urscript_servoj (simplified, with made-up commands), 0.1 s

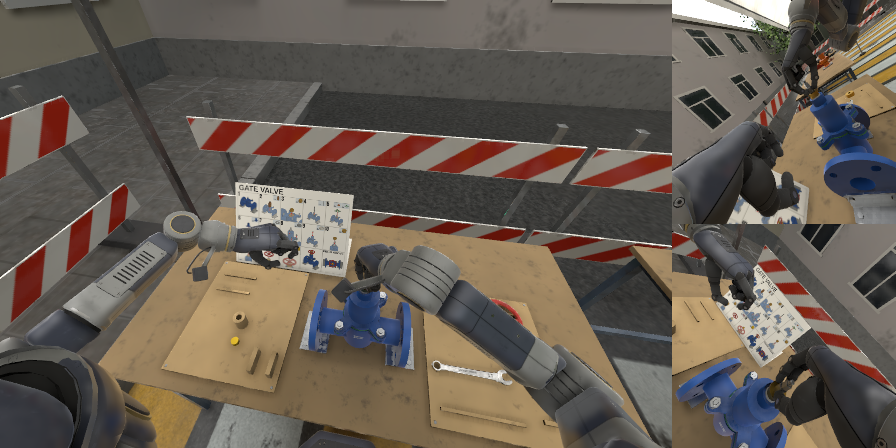R joints 24 48 -71 118 23 -93 43, 426 -1 1035, 7 4 -100, 91 40 8, 10, tips 17 38 121, 24 64 124, 6 62 124, -10 42 59, -22 41 54. L joints 75 60 -88 87 120 -60 -74, 477 201 998, 17 -42 -89, -33 83 -45, 13, tips 18 -27 107, 17 -67 107, 6 -43 74, -10 -40 66, -22 -39 59. Torso joints 651. Base. Camera 110 14 1515, 70 12 -70, 17 -99 0
right: servoj([0.4149, 0.8333, -1.2421, 2.0554, 0.4096, -1.6188, 0.7502])
right: rq_move(229)
right: set_thumb([0.017, 0.038, 0.121])
right: set_index([0.024, 0.064, 0.124])
right: set_middle([0.006, 0.062, 0.124])
right: set_ring([-0.010, 0.042, 0.059])
right: set_little([-0.022, 0.041, 0.054])
left: servoj([1.3017, 1.0511, -1.5398, 1.5157, 2.0927, -1.0544, -1.2914])
left: rq_move(220)
left: set_thumb([0.018, -0.027, 0.107])
left: set_index([0.017, -0.067, 0.107])
left: set_middle([0.006, -0.043, 0.074])
left: set_ring([-0.010, -0.040, 0.066])
left: set_little([-0.022, -0.039, 0.059])
set_torso([0.651])
set_base([0.000, 0.000, 0.0000])

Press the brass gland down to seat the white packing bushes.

right: servoj([0.4317, 0.8091, -1.2732, 2.0350, 0.3898, -1.5911, 0.7393])
right: rq_move(233)
right: set_thumb([0.016, 0.039, 0.122])
right: set_index([0.023, 0.061, 0.124])
right: set_middle([0.006, 0.059, 0.124])
right: set_ring([-0.010, 0.041, 0.059])
right: set_little([-0.021, 0.041, 0.054])
left: servoj([1.2953, 1.0528, -1.5370, 1.5088, 2.0948, -1.0558, -1.2911])
left: rq_move(219)
left: set_ring([-0.010, -0.040, 0.065])
set_torso([0.650])
set_base([0.000, 0.000, 0.0002])
